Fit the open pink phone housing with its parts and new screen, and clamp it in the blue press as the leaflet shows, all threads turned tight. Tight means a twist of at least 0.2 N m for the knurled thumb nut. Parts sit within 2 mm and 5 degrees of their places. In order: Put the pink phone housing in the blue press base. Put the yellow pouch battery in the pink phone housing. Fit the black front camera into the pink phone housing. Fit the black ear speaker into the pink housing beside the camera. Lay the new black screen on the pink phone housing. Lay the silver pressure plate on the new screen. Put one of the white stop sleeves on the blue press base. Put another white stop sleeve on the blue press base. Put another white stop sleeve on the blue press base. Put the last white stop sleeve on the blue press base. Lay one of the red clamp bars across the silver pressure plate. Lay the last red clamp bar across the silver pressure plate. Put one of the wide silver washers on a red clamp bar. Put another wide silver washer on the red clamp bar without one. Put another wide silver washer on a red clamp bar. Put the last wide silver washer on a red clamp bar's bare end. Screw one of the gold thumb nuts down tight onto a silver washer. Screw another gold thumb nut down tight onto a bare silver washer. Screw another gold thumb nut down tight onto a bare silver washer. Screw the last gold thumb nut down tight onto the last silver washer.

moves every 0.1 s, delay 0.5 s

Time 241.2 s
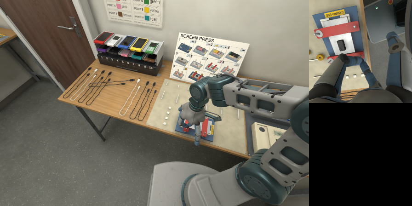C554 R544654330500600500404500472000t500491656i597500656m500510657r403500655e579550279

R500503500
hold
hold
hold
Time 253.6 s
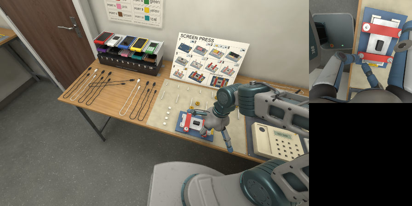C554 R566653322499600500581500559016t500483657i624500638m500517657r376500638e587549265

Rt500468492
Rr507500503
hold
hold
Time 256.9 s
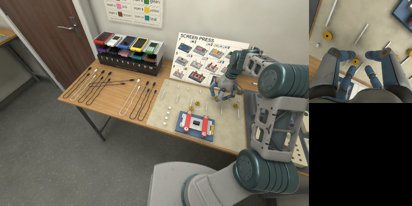C554 R600661382500600499413501550043t500469658i530500657m500531657r469500657e591568317

hold
Rt500506500m500494500r505500500
Rt500502499i498500499m500497499r503500499
Rt500506497i491500496m500490496r510500496
Rt500503499i497500499m500496499r504500499
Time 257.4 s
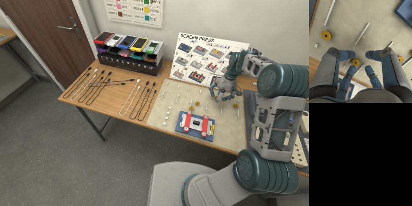C554 R601663382500600499413501550044t500468658i531500657m500531658r469500658e591568317

R502502505t500506498i491500497m500491497r509500497
R506506514t500509497i487500495m500487494r513500494
R507509517t500497502i503500502m500504502r496500502
R504510512501500500500
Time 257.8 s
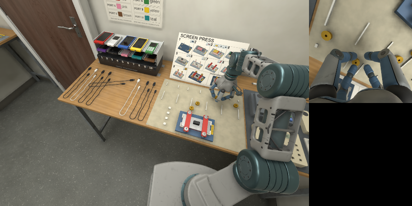C554 R601663382500600499413501550032t500475658i527500657m500526658r474500657e591568317

R502508505
R501506501
R499504498t500499500
R497502493
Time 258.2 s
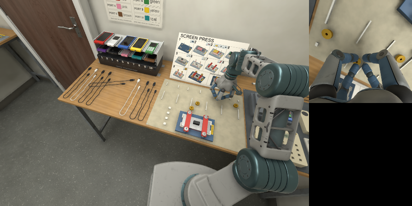C554 R602664385500600499413501550016t500482655i517500654m500516654r484500654e592570320

R496500489
R495500487
R495500487
R495500489
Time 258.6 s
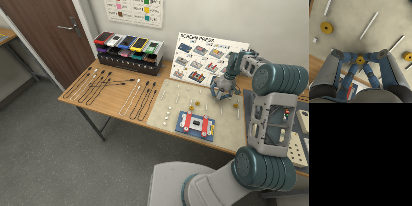C554 R603667388500600500413500550029t500476658i524500657m500523657r477500657e592573323

R497500493t500496500i504500500m500505500r495500500
R500501500
R501503504
R501505504r499500500
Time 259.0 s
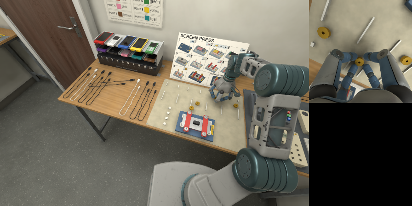C554 R602668384501600500413500550030t500476658i524500657m500524657r476500657e592571320

R500505501
hold
hold
hold
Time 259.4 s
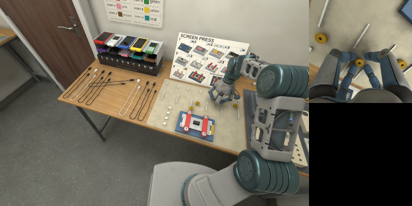C554 R600668381500600500413500550036t500473658i527500657m500527657r473500657e592569318

Rt500505500i496500500m500495500r505500500
hold
Rt500505500i496500500m500495500r505500500
Rt500505500i496500500m500495500r505500500
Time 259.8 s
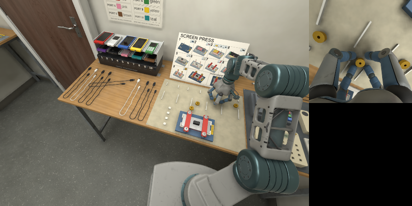C554 R600670382500600500413500550038t500472658i528500657m500529657r471500657e592570319

Rt500505500i496500500m500495500r505500500
Rt500505500i496500500m500495500r505500500
Rt500506500i496500501m500499500r501500500
Rt500500499i496500500
R500501500t500503499i499500500m500496499r504500499
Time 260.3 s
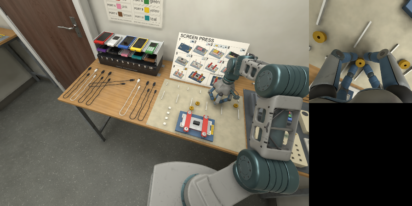C554 R601670382500600500413500550028t500477658i524500657m500524657r476500658e592570319

Rt500508496i491500495m500487494r513500494
Rt500513494i485500492m500481491r519500491
Ri484500492
Ri485500492m500482491
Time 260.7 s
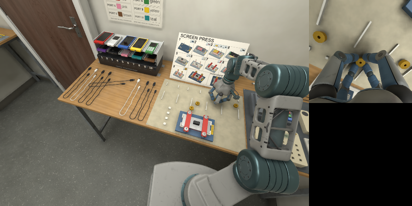C554 R601670382500600500413500550022t500481659i520500658m500522658r478500658e592570319

Rm500481491r518500491
Rt500512494i484500491m500481490
Rm500480490
Rr519500490
R500499500t500513494i483500491r520500490
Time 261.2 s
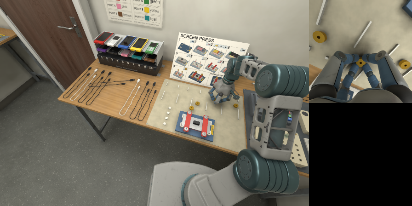C554 R601670382500600500413500550020t500482657i519500657m500520658r480500658e592570319

R500494499m500479489
R499488498500499500500t500513493i482500490r521500489
R497481494500497500500m500478488e500495487
R494477490500494500500t500514493i481500490e498490483
R490474482500487500500e496485477
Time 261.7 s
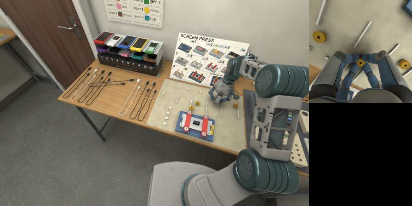C554 R601670382500600500413500550020t500482657i519500657m500520658r480500658e592570319

R484475475499478500500i480500489m500477487r522500488
R479477465499468500500t500515492m500476486r523500487
R476479457500459501500
R472483452500452501500m500476487
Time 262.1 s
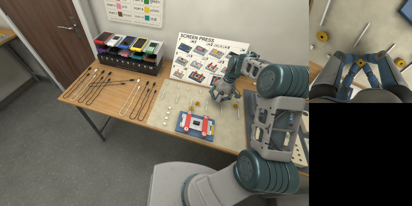C554 R600665381500600500412500548020t500482657i519500657m500520658r480500658e592569316

R471486450499448500500
R470491449499447500500
R470495448499447500500
R471498448499448500500
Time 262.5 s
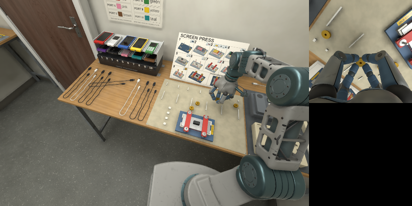C554 R594655371501600500402501520019t500482657i519500657m500520658r480500658e589561304

R471501451499450500500
R475504457499457500500
R479507464499467500500
R485509474499480500500
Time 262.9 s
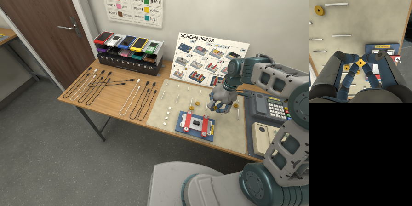C554 R582649350500600501413501450019t500482657i519500657m500520658r481500657e586553285

R490510484499490500500
R496506493499496501500t500515493i479501488m499476487r523501487
R499502498
hold
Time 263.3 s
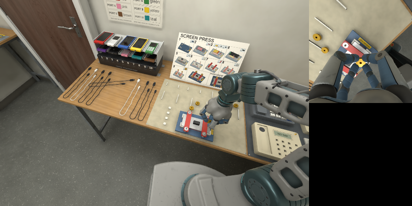C554 R571649330500600501466501406019t500482657i519500657m500520658r481500657e586550268

R500500500
hold
R500501500
R500504501
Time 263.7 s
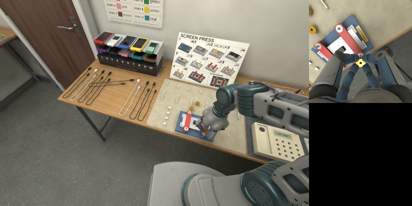C554 R566653322500600501485501401019t500482657i519500657m500520658r481500657e586549265

R500506501
R500506501
R500505500
R500505500
R500504500
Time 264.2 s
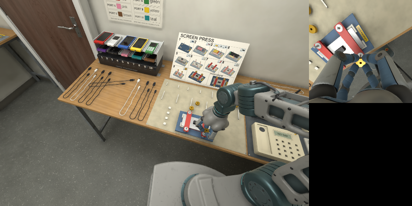C554 R566653322500600500485500401019t500482657i519500657m500520657r481500657e586549265

R500503500
R500502500
hold
hold
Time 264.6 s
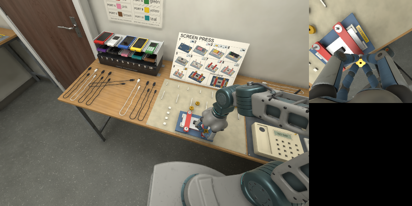C554 R566656323500600500485500401019t500482657i519500657m500520657r481500657e586549266

R500500500
hold
R500501500
R500504500
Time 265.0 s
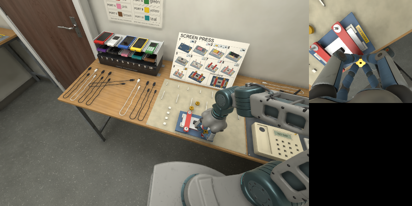C554 R566657323500600500485500401019t500482657i519500657m500520657r481500657e585550267

R500507500
R500507500
R500505500500504500500
R500503500500523500500
R500503500500545499500e496503500
R500503500500557499500
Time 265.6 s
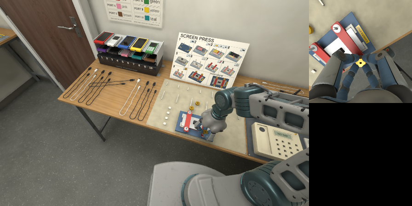C554 R566658323500600500485500401019t500482657i519500657m500520657r481500657e585550268

R500503500500559500500
R500503500500559501500i479501488m499476487r522501488
R500503500500559500500
R500503500500560500500
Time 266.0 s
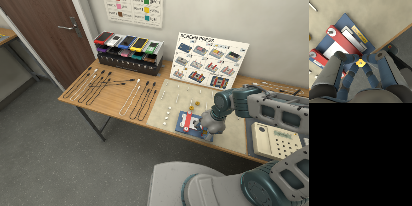C554 R566660323500600500464500407019t500482657i519500657m500520657r481500657e585550269

R500503500500560500500e496503499
R500503500500560500500
R500503500500559500500
R500503500500559500500
